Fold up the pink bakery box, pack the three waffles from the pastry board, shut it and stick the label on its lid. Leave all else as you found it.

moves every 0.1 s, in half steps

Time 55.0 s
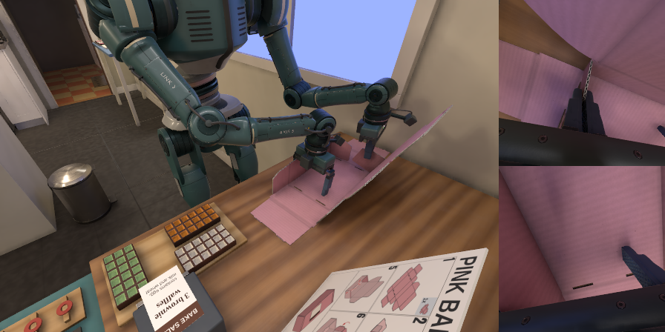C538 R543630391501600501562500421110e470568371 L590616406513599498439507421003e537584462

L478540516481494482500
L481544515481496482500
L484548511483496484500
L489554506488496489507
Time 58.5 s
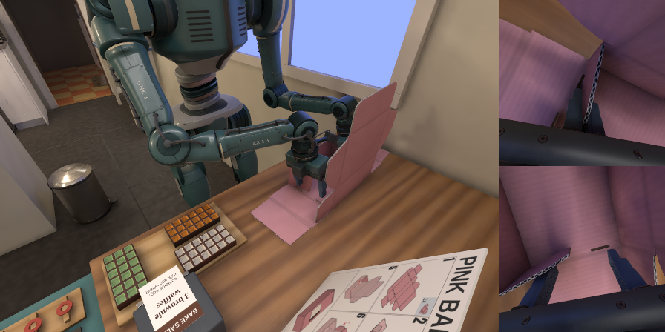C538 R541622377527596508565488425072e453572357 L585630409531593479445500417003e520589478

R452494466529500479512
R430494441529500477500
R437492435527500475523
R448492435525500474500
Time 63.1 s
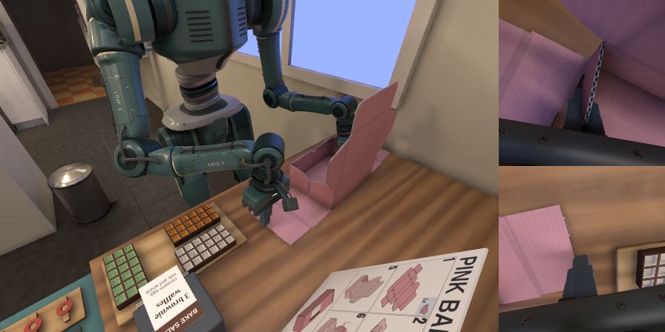C538 R505623346500600500426500432000e431580358 L585630409531593479445500417003e520589478

hold
hold
R506504499
hold
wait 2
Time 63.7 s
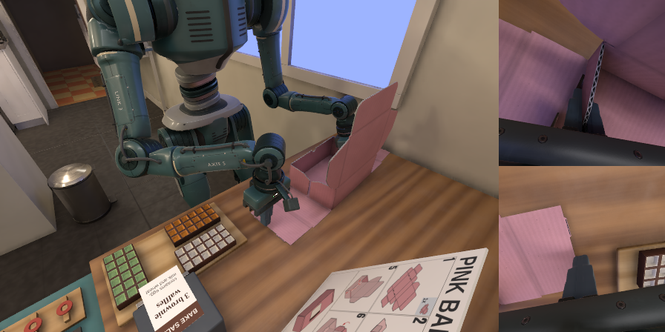C538 R505623346500600500426500432000e432580358 L585630409531593479445500417003e520589478

R504520493
R503540486
R504544491
R506534499
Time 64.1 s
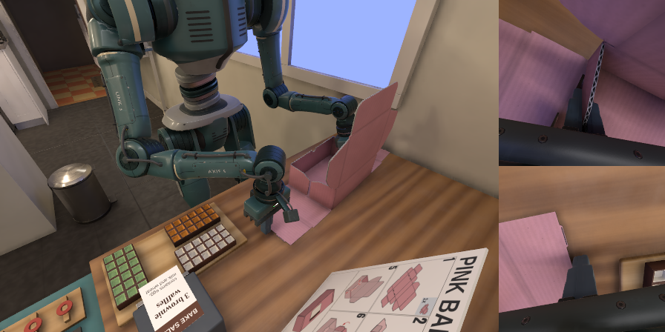C538 R505630345499600500426500432000e432580359 L585630409531593479445500417003e520589478

R513520509
R518506512
R520500514
R513492509
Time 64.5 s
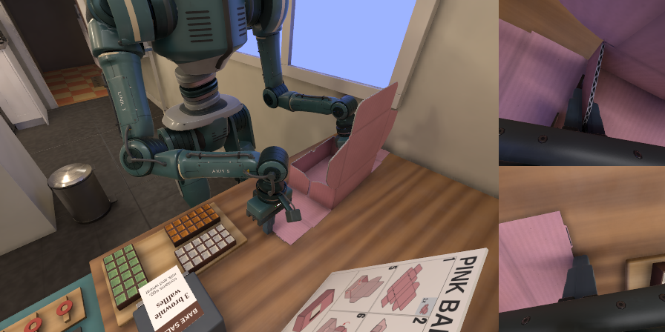C538 R507631346498600499426498433000e434580360 L585630409531593479445500417003e520589478

R515478509
R513474507
R502500498
R490528488
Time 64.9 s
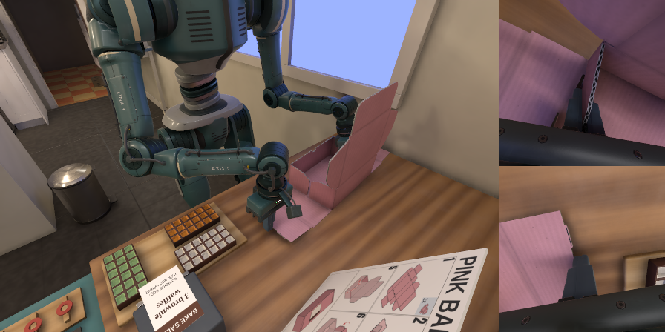C538 R506629346499600500426499432000e434580359 L585630409531593479445500417003e520589478

R499526496
R515508509
R520484512
R517464507502500498500
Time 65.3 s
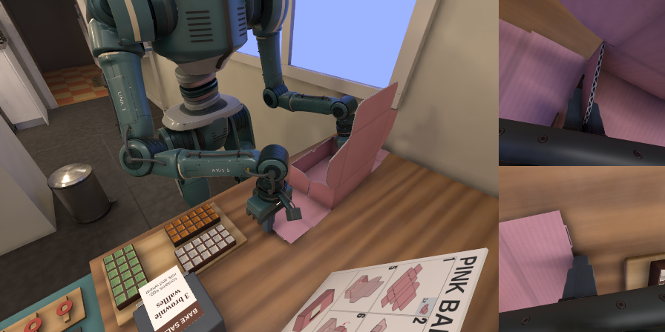C538 R507628346498600500426499433000e434580360 L585630409531593479445500417003e520589478

R522454514513500488500
R529454520521500476500
R535462527526500470500
R541474532526500470500
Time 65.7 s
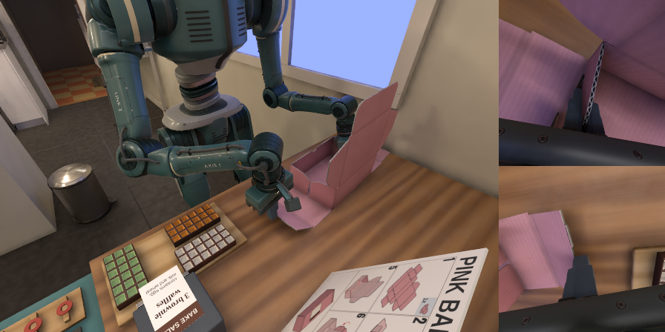C538 R510618349514598514428520434000e432580360 L585630409531593480445500417003e520589478

R541492532526500470500
R533512529528500471514
R523518519528502473500
R520516514526502472525
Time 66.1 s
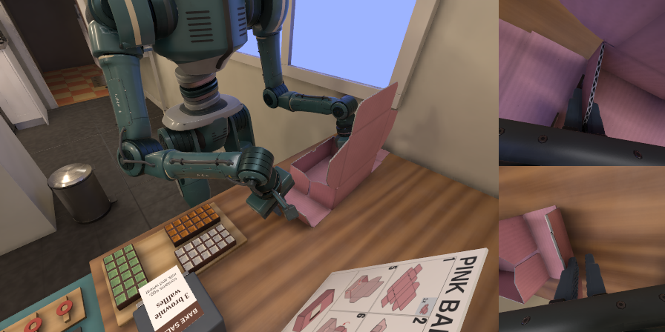C538 R516620354534588533435547441016e429583364 L585630409531593480445500417003e520590478

R524500513518504471500e478510516
R531480516511506474521
R537470518502510480500
R545468521492512486520
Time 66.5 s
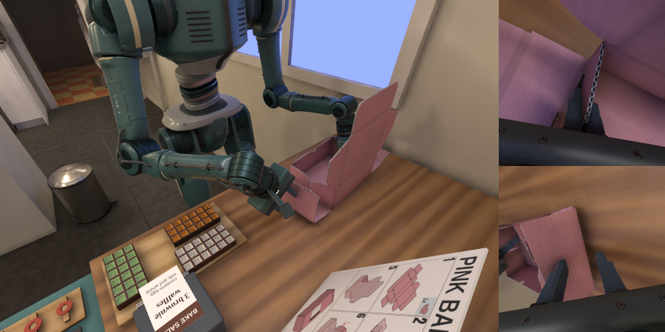C538 R522615358551579535442561447046e426585368 L585630409531593480445500417003e520590478

R552474526490512490500
R557484534489512492518
R562492539487512491500
R563498541487510491500
